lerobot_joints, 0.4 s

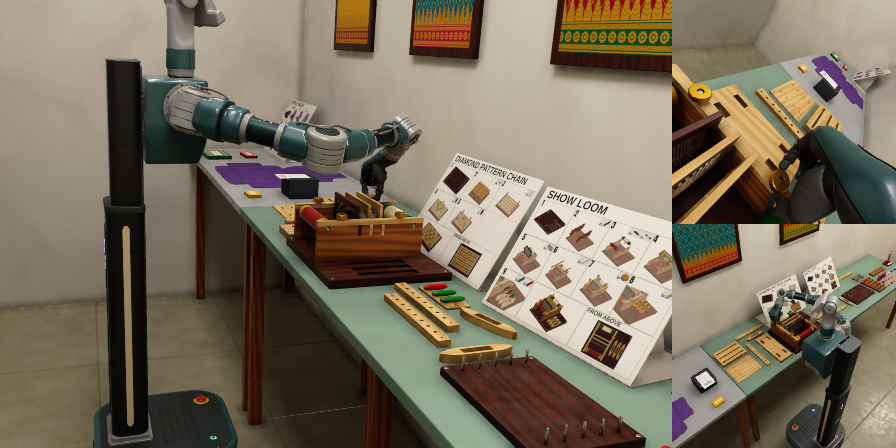R joints 76 38 -72 74 112 -84 -72, 573 -108 944, 0 0 -100, -26 97 0, 18, tips 13 24 124, 16 69 125, 6 45 69, -10 42 62, -22 40 57. Torso joints 676. Base. Camera -187 -1879 1348, 34 91 -25, 94 -33 5
{"j1.pos": 76.0, "j2.pos": 38.2, "j3.pos": -72.0, "j4.pos": 73.6, "j5.pos": 111.6, "j6.pos": -83.7, "j7.pos": -72.1, "grip.pos": 19, "thumb_x.pos": 13.3, "thumb_y.pos": 24.3, "thumb_z.pos": 124.2, "index_x.pos": 16.4, "index_y.pos": 69.0, "index_z.pos": 125.4, "middle_x.pos": 6.4, "middle_y.pos": 45.1, "middle_z.pos": 69.2, "ring_x.pos": -9.6, "ring_y.pos": 41.7, "ring_z.pos": 62.0, "little_x.pos": -21.7, "little_y.pos": 40.3, "little_z.pos": 56.7, "t1.pos": 675.9, "forward.pos": 0.0, "left.pos": 0.0, "turn_left.pos": 0.0}

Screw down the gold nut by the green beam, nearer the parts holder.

{"j1.pos": 76.0, "j2.pos": 38.1, "j3.pos": -72.0, "j4.pos": 73.6, "j5.pos": 111.6, "j6.pos": -83.6, "j7.pos": -72.1, "grip.pos": 4, "thumb_x.pos": -1.1, "thumb_y.pos": 34.6, "thumb_z.pos": 123.4, "index_x.pos": 30.3, "index_y.pos": 58.8, "index_z.pos": 124.5, "middle_x.pos": 6.4, "middle_y.pos": 45.1, "middle_z.pos": 68.4, "ring_x.pos": -9.6, "ring_y.pos": 41.7, "ring_z.pos": 62.0, "little_x.pos": -21.4, "little_y.pos": 40.3, "little_z.pos": 56.9, "t1.pos": 675.9, "forward.pos": 0.0, "left.pos": 0.0, "turn_left.pos": 0.0}
